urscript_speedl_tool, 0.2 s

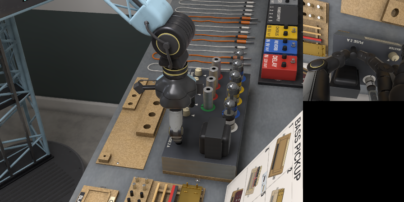R 18 774 918, 0 100 0, 10 0 99, 14, tips 0 -20 175, 30 114 165, 0 17 177, -30 112 167. Camera 867, -4 59 80, 100 7 0

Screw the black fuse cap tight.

speedl(in_tool([0.000, 0.000, 0.000, 0.03, 0.02, 1.79]), a=5)
rq_move(255)
set_thumb([0.000, -0.041, 0.017])
set_index([0.000, 0.035, -0.026])
set_middle([0.000, 0.070, 0.030])
set_ring([0.000, 0.032, -0.018])
